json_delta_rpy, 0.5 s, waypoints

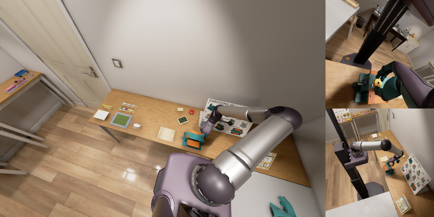R 411 -60 969, 0 0 -100, -92 38 0, 19, tips 14 30 124, 24 64 125, 5 65 125, -10 43 56, -22 42 51. Base. Camera 11 172 1821, 53 16 -83, 28 -96 0

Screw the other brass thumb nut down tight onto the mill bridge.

{"arm": {"position": {"x": 0.1, "y": -0.2, "z": -15.1}, "rotation": {"roll": 0.2, "pitch": -0.4, "yaw": 0.0}, "grip": 0.05, "thumb": {"thumb_x": 1.3, "thumb_y": 17.7, "thumb_z": -5.9}, "index": {"index_x": -1.6, "index_y": -8.7, "index_z": -2.7}, "middle": {"middle_x": 0.0, "middle_y": -7.8, "middle_z": -3.0}, "ring": {"ring_x": -0.3, "ring_y": -0.5, "ring_z": 0.1}, "little": {"little_x": 0.7, "little_y": -0.9, "little_z": 0.8}}, "base": {"forward": 0.0, "left": 0.1, "turn_left": 0.0}}
